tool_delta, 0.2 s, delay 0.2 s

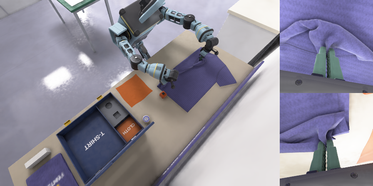R 134 1005 616, -31 89 32, -74 -1 -68, 5. L 532 1003 861, -7 99 8, -73 0 -68, 5. Base. Camera 1850, -6 89 45, 100 6 0

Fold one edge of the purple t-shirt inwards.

R499500500500499500502 L498500500500499500502 B500500500
